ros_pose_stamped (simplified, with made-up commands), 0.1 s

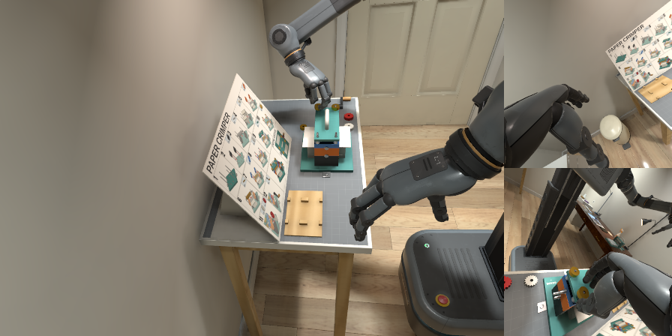R 583 -175 954, -9 10 -99, -66 74 14, 31, tips 17 23 124, 26 70 124, 6 70 124, -13 40 67. L 479 427 1158, 0 0 -100, -100 -1 0, 96, tips 17 13 122, 29 -106 123, 6 -107 125, -18 -107 121. Base. Camera 604 778 1609, 17 -70 -69, -99 -10 -14
right_pose: {position: {x: 0.5828, y: -0.1755, z: 0.9535}, orientation: {x: 0.356, y: -0.932, z: -0.064, w: 0.023}}
right_gripper: {position: 0.0308}
right_thumb: {thumb_x: 0.0172, thumb_y: 0.0229, thumb_z: 0.1240}
right_index: {index_x: 0.0256, index_y: 0.0702, index_z: 0.1245}
right_middle: {middle_x: 0.0056, middle_y: 0.0703, middle_z: 0.1241}
right_ring: {ring_x: -0.0131, ring_y: 0.0403, ring_z: 0.0666}
left_pose: {position: {x: 0.4790, y: 0.4273, z: 1.1581}, orientation: {x: 0.712, y: -0.703, z: 0.000, w: 0.002}}
left_gripper: {position: 0.0960}
left_thumb: {thumb_x: 0.0169, thumb_y: 0.0127, thumb_z: 0.1220}
left_index: {index_x: 0.0291, index_y: -0.1060, index_z: 0.1235}
left_middle: {middle_x: 0.0056, middle_y: -0.1069, middle_z: 0.1246}
left_ring: {ring_x: -0.0180, ring_y: -0.1070, ring_z: 0.1210}
base: {forward: 0.0000, left: 0.0000, turn_left: 0.000}

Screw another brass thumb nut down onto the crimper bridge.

right_pose: {position: {x: 0.5829, y: -0.1752, z: 0.9527}, orientation: {x: 0.493, y: -0.867, z: -0.055, w: 0.033}}
right_gripper: {position: 0.0306}
right_thumb: {thumb_x: 0.0172, thumb_y: 0.0232, thumb_z: 0.1240}
right_index: {index_x: 0.0259, index_y: 0.0708, index_z: 0.1245}
right_middle: {middle_x: 0.0056, middle_y: 0.0710, middle_z: 0.1242}
right_ring: {ring_x: -0.0132, ring_y: 0.0404, ring_z: 0.0664}
left_pose: {position: {x: 0.4783, y: 0.4268, z: 1.1587}, orientation: {x: 0.711, y: -0.703, z: 0.001, w: 0.002}}
